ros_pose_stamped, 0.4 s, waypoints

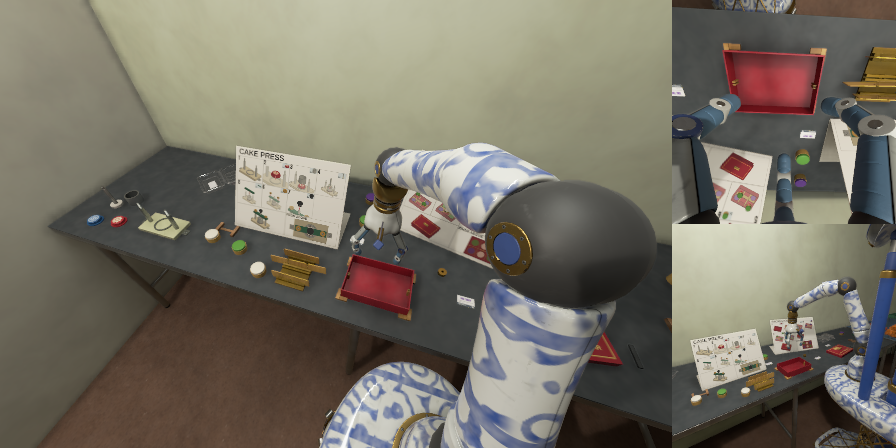R 447 198 197, 0 0 -100, 46 89 0, 96, tips 0 -61 147, 46 27 147, -46 27 147. Base. Camera 16 176 732, 65 21 -73, 31 -95 0
pose: {position: {x: 0.4468, y: 0.1981, z: 0.1971}, orientation: {x: -0.235, y: -0.972, z: -0.001, w: 0.000}}
gripper: {position: 0.0960}
thumb: {thumb_x: 0.0000, thumb_y: -0.0608, thumb_z: 0.1467}
index: {index_x: 0.0463, index_y: 0.0269, index_z: 0.1468}
middle: {middle_x: -0.0464, middle_y: 0.0268, middle_z: 0.1468}
base: {forward: 0.0000, left: 0.0000, turn_left: 0.000}

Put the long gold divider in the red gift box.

pose: {position: {x: 0.4401, y: 0.2752, z: 0.1689}, orientation: {x: -0.383, y: -0.924, z: -0.004, w: 0.001}}
gripper: {position: 0.0638}
thumb: {thumb_x: 0.0000, thumb_y: -0.0464, thumb_z: 0.1467}
index: {index_x: 0.0299, index_y: 0.0174, index_z: 0.1468}
middle: {middle_x: -0.0300, middle_y: 0.0174, middle_z: 0.1468}
base: {forward: -0.0001, left: 0.0000, turn_left: 0.000}
